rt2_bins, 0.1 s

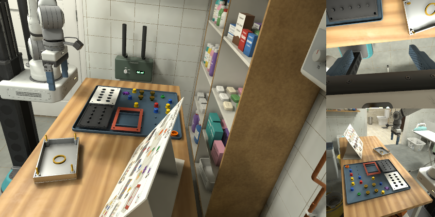R 288 -380 222, 0 0 -100, -2 -100 0, 110. Base. Camera 643 -1196 614, 4 86 -50, 99 1 10

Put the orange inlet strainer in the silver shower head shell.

0 146 129 123 128 128 121 93 128 128 128
